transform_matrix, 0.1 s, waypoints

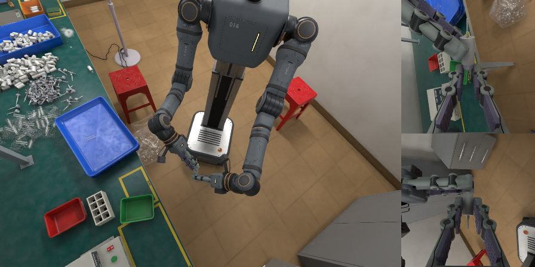R 594 -64 285, 34 69 -64, -15 -63 -76, 18. L 632 -37 267, -7 -76 -65, -36 63 -69, 14. Camera 826 -48 1038, -46 -2 -89, -23 97 9
right matrix: 0.929 -0.153 0.338 0.594 -0.355 -0.631 0.690 -0.064 0.108 -0.760 -0.641 0.285; gripper: 0.018
left matrix: -0.932 -0.355 -0.073 0.632 -0.181 0.629 -0.756 -0.037 0.314 -0.692 -0.650 0.267; gripper: 0.014

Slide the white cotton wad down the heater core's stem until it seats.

right matrix: 0.932 -0.144 0.333 0.594 -0.345 -0.637 0.689 -0.064 0.113 -0.757 -0.644 0.284
left matrix: -0.932 -0.355 -0.074 0.631 -0.179 0.628 -0.757 -0.037 0.316 -0.692 -0.649 0.268; gripper: 0.009
